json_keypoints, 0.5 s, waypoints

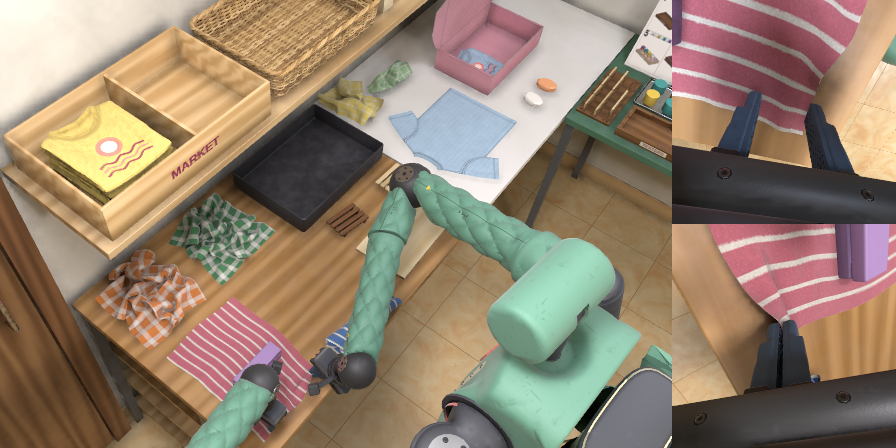R 500 124 835, 57 4 -82, 82 5 58, 2. L 505 301 826, 0 0 -100, -99 -13 0, 40. Base. Camera -25 700 2474, 39 -46 -80, -73 -68 4
{"right": {"points": [431.0, 119.4, 933.1, 491.1, 123.6, 828.7, 508.7, 124.7, 841.1]}, "left": {"points": [504.5, 300.9, 946.3, 474.7, 297.0, 826.3, 534.4, 305.1, 826.3]}, "base": [0.0, 0.0, 0.000]}

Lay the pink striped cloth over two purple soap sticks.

{"right": {"points": [431.1, 119.2, 933.2, 491.5, 123.4, 829.1, 508.2, 124.5, 840.8]}, "left": {"points": [504.1, 301.5, 932.5, 474.4, 297.4, 812.5, 534.0, 305.7, 812.5]}, "base": [0.1, 0.0, 0.000]}
